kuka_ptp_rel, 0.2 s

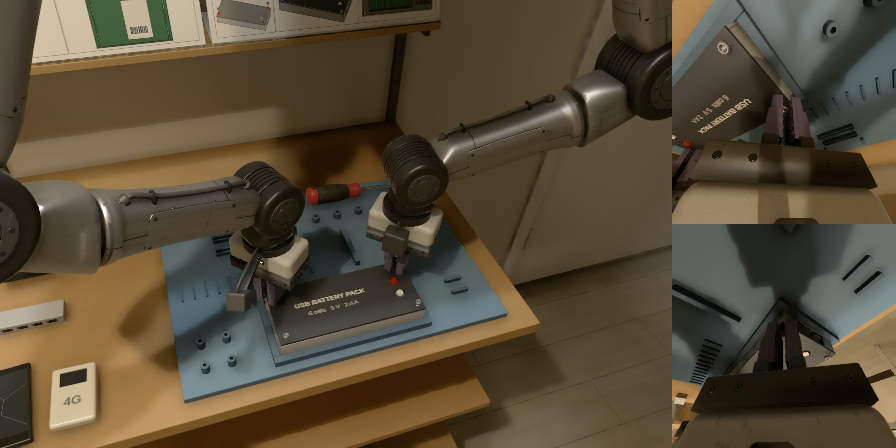R joints -10 29 -83 105 -7 -75 -51, 4 -82 62, 0 0 -100, -68 -73 0, 7. L joints -30 28 -57 107 -12 -68 20, 2 115 62, 1 -1 -100, 71 70 0, 8. Torso joints 610. Base. Camera -503 213 688, 67 -25 -69, -31 -95 4

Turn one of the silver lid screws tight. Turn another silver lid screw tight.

R: PTP_REL {A1 -6.70, A2 -1.45, A3 8.70, A4 -0.06, A5 -2.64, A6 0.89, A7 18.19}
R: GRIP(0.5)
L: PTP_REL {A1 6.40, A2 2.55, A3 -8.76, A4 -0.12, A5 1.44, A6 -1.98, A7 -18.12}
L: GRIP(0.3)
